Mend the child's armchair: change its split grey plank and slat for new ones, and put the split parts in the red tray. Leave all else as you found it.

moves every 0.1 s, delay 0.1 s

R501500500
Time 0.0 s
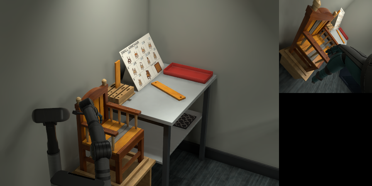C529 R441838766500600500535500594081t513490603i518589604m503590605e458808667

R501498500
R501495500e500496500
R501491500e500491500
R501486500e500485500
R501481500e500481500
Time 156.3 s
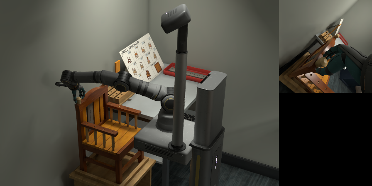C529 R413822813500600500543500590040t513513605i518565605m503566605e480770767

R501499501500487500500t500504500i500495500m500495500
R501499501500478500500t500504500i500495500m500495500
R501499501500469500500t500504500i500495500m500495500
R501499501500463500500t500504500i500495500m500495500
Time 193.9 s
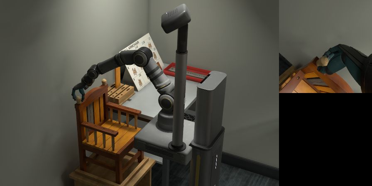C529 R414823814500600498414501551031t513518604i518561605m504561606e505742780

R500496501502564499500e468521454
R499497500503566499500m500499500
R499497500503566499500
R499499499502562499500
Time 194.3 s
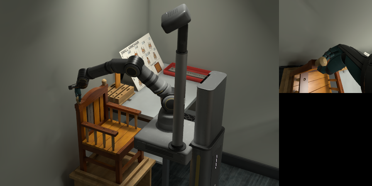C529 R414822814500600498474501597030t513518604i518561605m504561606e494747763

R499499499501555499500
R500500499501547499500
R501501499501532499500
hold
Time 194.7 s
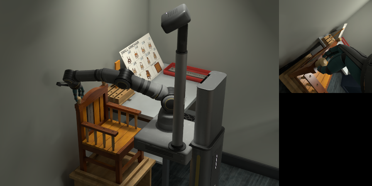C529 R413821814500600500539500592030t513518604i518561605m504560606e482765764

hold
hold
hold
R500499501499499500500t500502500i499497500m500497500
R500498501499498500500t500504500i499495500m500494500
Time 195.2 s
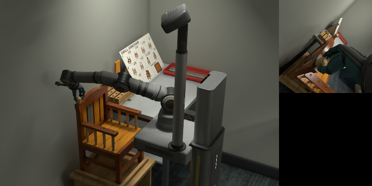C529 R414822813500600500546500589030t513518604i518561605m504560606e479771767

R501498501500496500500
R501499500500494500500t500501501i500500499m500494500
R501499500500491500500t500502499i500497499m500499499
R500499500500486500500t500507499i500494499m500499499
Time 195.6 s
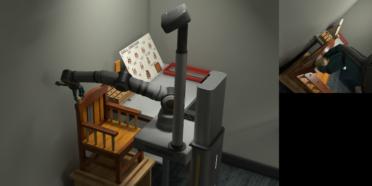C529 R414821813500600500542500591025t513519605i518558606m504556606e480769766

R500499501500470500500t500511497i500492498m500498498
R500499501500453500500t500508498i500494499
R501499501499441501500
R501500501499437501500t500508498
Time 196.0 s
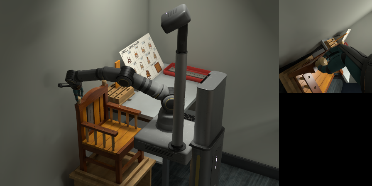C529 R414821814501600500512500599024t513520604i518557605m503556605e485758761

R501500501499436501500t500510498i500493498m500497499
R501501501500437501500t500511498i500492498
R501501501500438501500
R500501501499440500500
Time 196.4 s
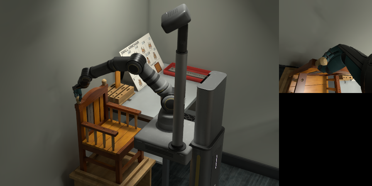C529 R414821814500600499438501579023t513521604i518558605m503556605e498743767

R500501501499440500500i499491498
R499501500499439500500
R499500501498437501500
R499499501497436501500
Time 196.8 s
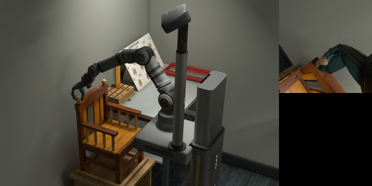C529 R414821814501600501401501517023t513522604i518558605m503556605e508743788

R499499501497436501500
R499499501498437501500
R500500501498454501500
R500500501498475500500
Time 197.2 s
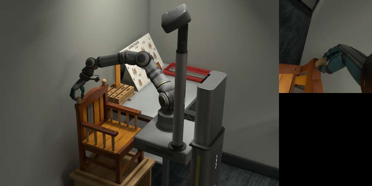C529 R413821814500600501418501442024t513520605i517557605m503555605e506760806

R501500501
hold
hold
R501500501499503500500t500508498i500496499m500499500
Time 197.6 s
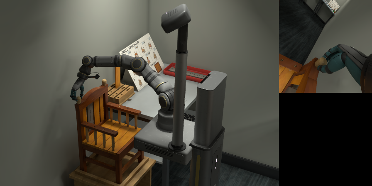C529 R413821814500600500433500426024t514520605i517556605m503555605e501767806

R501500501499508500500t500501500i500499500m500499500
R500500501500526500500t500499500i500501500m500501500
R501500501500546499500t500498500i500501500m500501500
R502500500500560499500t500498500i500502500m500503500
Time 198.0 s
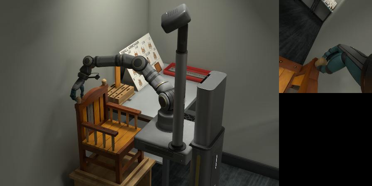C529 R413821814500600499425500433025t513518605i518557605m503555605e503764807

R503501500500565500500i500502500m500503500
R502501500500564500500i500502500
R501500501501563500500
R501498501501560500500
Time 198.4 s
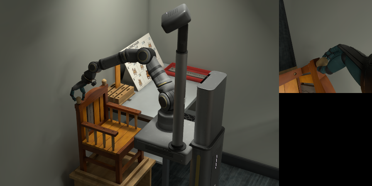C529 R414822814501600499400501502030t513517605i518560605m503559605e509746794

R500496501501559501500
R500495501501560501500
R500496501502563500500
R499497500503565499500
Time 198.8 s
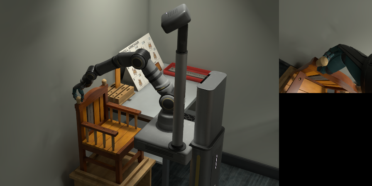C529 R414822814500600498427502568031t513517605i518561605m503559605e501742771

R499497500503567499500i500499500m500501500
R499498499502563499500
R499499499501557499500t500501500m500502500
R500500498501551499500
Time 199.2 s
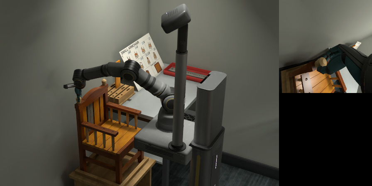C529 R414821814499600499497501600031t513517605i518560605m503559605e488754760

R501501499501537499500
R501501498500520499500
hold
hold
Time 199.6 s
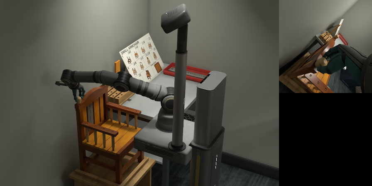C529 R414821813500600500545500589031t513517605i518560605m503561605e480771766

hold
R501500501500499500500t499502500i500499500m500499500
R501499501500498500500t499506500i500495500m500496500
R501499501500496500500
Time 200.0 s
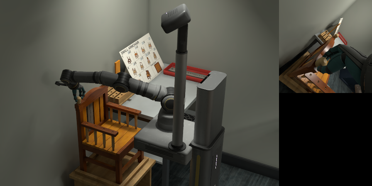C529 R414821813500600500545500589029t513518605i518560605m503560605e479771766

R500499500500495500500t500503500i500499500m500495500
R501500500500491500500t500501499m500495500
R500499501500486500500
R500499502500470500500t500506499i500495499m501500500
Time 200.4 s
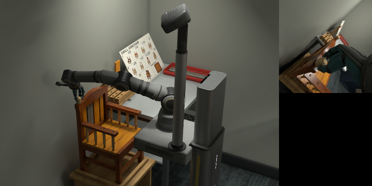C529 R414821813500600500538500592025t513520605i518559606m503556605e480768764

R500499502500453500500t500511498i500492498m500500499
R501500501500441501500e538444495
R502500501499437501500t501512498m500497499
R502500501499436500500t500512497i499493499
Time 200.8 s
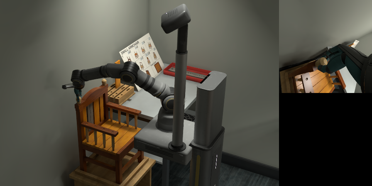C529 R413821814500600500483500599024t513521605i518557605m503556605e489754760

R501501501499436500500t500513497m501496499
R501501501500438500500i499491498
R500501502499440501500
R500502501499440500500m500495498
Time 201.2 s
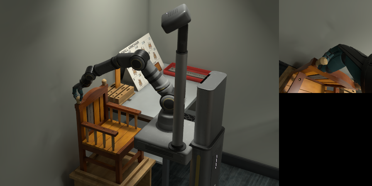C529 R414821813501600500419501559023t514522605i517558606m504557605e501742771

R500501501499438501500
R499500501498437501500
R499499502498436501500
R499499502498436501500
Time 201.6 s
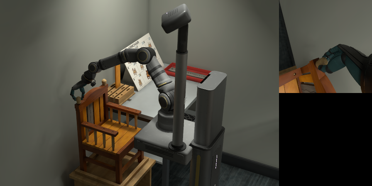C529 R413821813501600501401501487023t512522605i517558605m503557605e509746794

R499499502498437501500
R500500502497454501500
R500501502498475500500
R501500501
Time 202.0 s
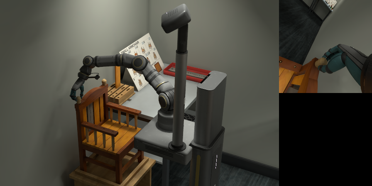C529 R413821814500600500431500428023t512521605i518557605m503556605e502765806

hold
hold
R500499501t501512497i500494498m500497499
R500498501499500500500t500510498i500495499m500498500
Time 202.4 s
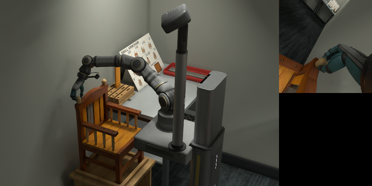C529 R413821814500600500433500426023t513521605i518557605m503556605e501767806

R500496501
R501495500m501497499
hold
hold
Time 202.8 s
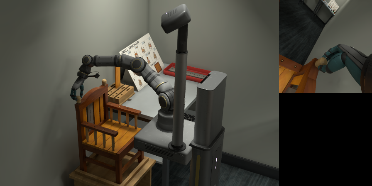C529 R413820814500600499433499426024t512521605i518558606m503557605e500768806

R500499501
hold
hold
R500495500
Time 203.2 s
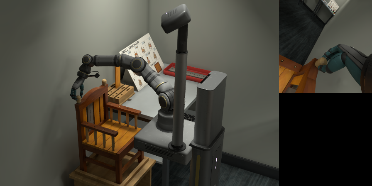C529 R413820814500600499433499426024t512521605i518558606m504557605e501767806

R501489500
R502481500500502500500
R507477501500504500500
R523483502500508500500
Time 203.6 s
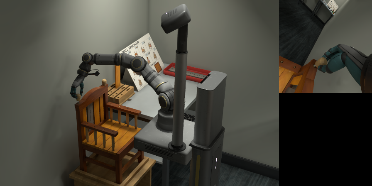C529 R413816814500600499432499426024t512521605i518558606m504557605e501766806

R541496503500512500500
R553516503500516500500t502510497i500493498
R555532503500519500500t502511497m500496498
R551545502499521500500t502513497i499492498
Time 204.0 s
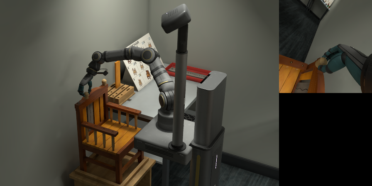C529 R427816815499600500422499438023t513521605i518557606m504556605e515754807

R546551501499523500500m500496498
R541556500499524500500
R537558499500524499500
R534559500500523499500
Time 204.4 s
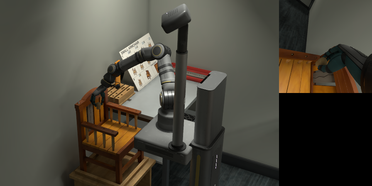C529 R443834815498600499407498462023t513521605i518557605m503556604e529747807

R532560500500522499500
R531561500500521500500
R529562499500521500500
R526561500501519500500
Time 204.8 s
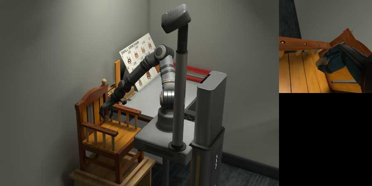C529 R454856815499600499401499489023t513521605i518557605m503556604e533751811

R521560500501516500500
R513554500501510500500
R506545500
R501533500
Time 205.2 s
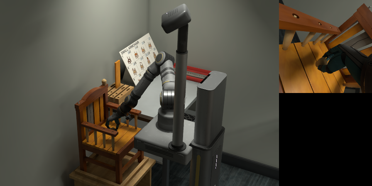C529 R461876815499600500400499507023t513521605i518557605m503556604e535765821

R500523500
R500512500t500511497i500493498m500496499
Rt500509498i500494499m500497500
hold
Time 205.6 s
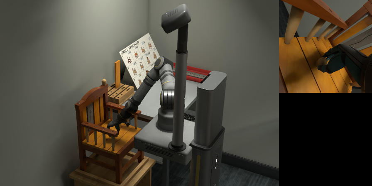C529 R462884815499600500400499507023t513521605i518557605m503556605e534775824

Rm500497499
hold
hold
hold
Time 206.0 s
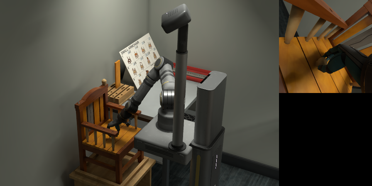C529 R462884815499600500400499507023t513521605i518558606m503556605e534775824

hold
R499499500
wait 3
Rt500507499i500495499
R500499500t500502500i500498500m500499500
Rt500499500i500501500m500501500
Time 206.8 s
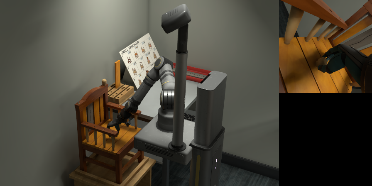C529 R461884815499600500400499507024t513521605i518558606m503556605e534774824

R500496500t500499500i500502500m500502500
R500486500t500499500i500502500m500502500
R500472501500501500500t500498500i500503500m500503500
R499456505500504500500t500495500i500505500m500506500
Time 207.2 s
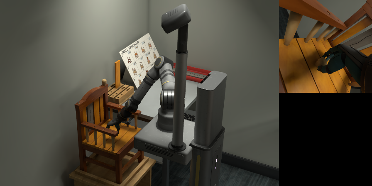C529 R461881815499600500400499507028t513519605i518560606m503558605e534773823

R499444510500508500500t500492499i500507499m500508500
R499436516500512500500
R498431520500515500500
R497429524500517500500t500499500i499501500
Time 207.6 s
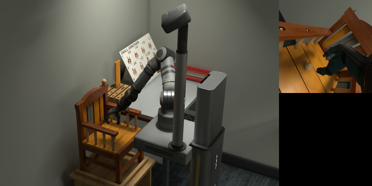C529 R461862819499600501402498518042t512512604i518566605m503566605e536756815

R496430527499518500500
R495432531499519499500
R493434534500520499500
R490434538500522500500
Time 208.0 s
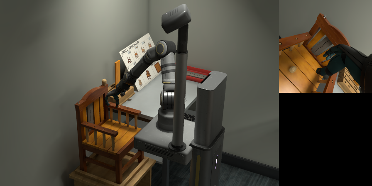C529 R460837829499600500408500539043t512512604i517567605m503567605e535737795

R489436542500525501500
R487442548500528500500
R486451551501531500500
R485465550501533499500
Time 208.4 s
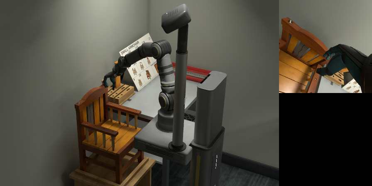C529 R456815844499600500424499565043t512512604i517567605m503567605e527731780

R486477546501534499500
R488489540501535499500
R489496534501535500500
R490502528501535500500
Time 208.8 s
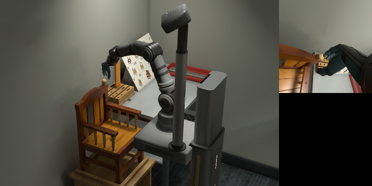C529 R451806859499600500457500590043t512512604i517567605m503567605e517735781

R491505523501535500500
R493508519501535499500
R494509516501534499500
R495510513501534499500
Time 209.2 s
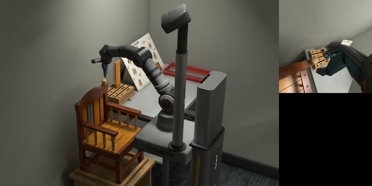C529 R448808867500600501499499600043t512512604i517567605m503567605e504743783

R496511511500534500500
R497511509500534500500
R498512507500532500500
R499516504500527500500
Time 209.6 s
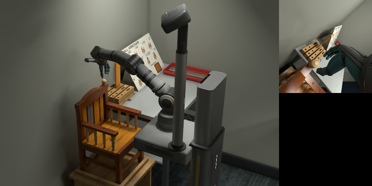C529 R446811871500600501540499592043t512512604i517567605m503567605e494756788

R499521502500521500500
R500525501500512500500
R500526501
R501518501500501500500
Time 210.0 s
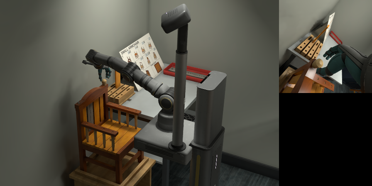C529 R446819872500600501560499580043t512512604i517567605m503567605e489770794

R501509500
hold
hold
hold
R499499501t500505500i500495500m501495500
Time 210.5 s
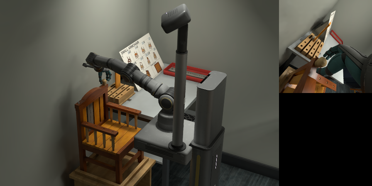C529 R446822872501600501560499580043t512512604i517567605m503567605e489771794

hold
R499500501500499500500t500505500i500495500m500495500
R500500501500498500500t500504500i500495500m500495500
R500500500500496500500t500504500i500495500m500495500
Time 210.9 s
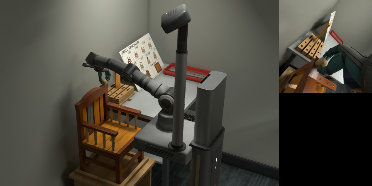C529 R446822872501600501560499580033t513516604i517562605m504562605e489772795

R501499500500495500500t500504500i500495500m500495500
R501499500500492500500t500504500i500495500m500495500
R500499500500487500500t500499500i501500500m500495500
R500500501500478500500t500499500m500495500
